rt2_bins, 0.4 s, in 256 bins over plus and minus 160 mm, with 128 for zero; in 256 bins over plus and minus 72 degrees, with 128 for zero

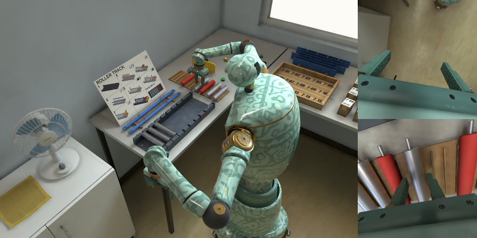R 482 -473 843, -1 -1 -100, 94 -34 0, 40. L 362 443 968, 1 -1 -100, -97 25 -1, 110. Base. Camera 5 1026 1998, 29 -67 -69, -93 -35 -5

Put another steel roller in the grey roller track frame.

0 128 128 118 128 128 128 162 128 128 128 128 128 128 0 128 128 128
